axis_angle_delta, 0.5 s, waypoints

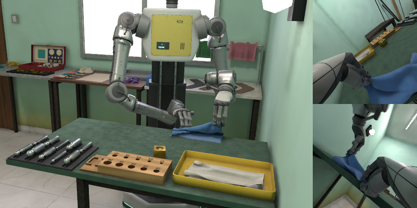R 427 71 786, 78 8 -62, 62 6 78, 5, tips 18 43 131, 24 62 133, 6 67 134, -11 65 132. L 533 186 861, 23 -8 -97, -92 31 -24, 0, tips 17 -41 135, 26 -53 135, 7 -53 136, -11 -51 132. Base. Camera 1780 -116 1303, -96 3 -28, 2 100 2

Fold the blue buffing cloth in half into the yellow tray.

right position: -0.2 -0.1 1.7; rotation: -0.10 0.99 0.00 13.4; gripper: 0.0; thumb: -0.1 0.6 -0.2; index: 0.0 -0.5 -0.1; middle: 0.0 -0.5 -0.1; ring: 0.0 -0.4 0.0
left gripper: 0.1; thumb: 0.2 -1.9 -0.7; index: -0.4 0.9 -0.3; middle: -0.1 0.7 -0.3; ring: 0.0 -0.1 0.0
base: 0.0 0.0 0.0
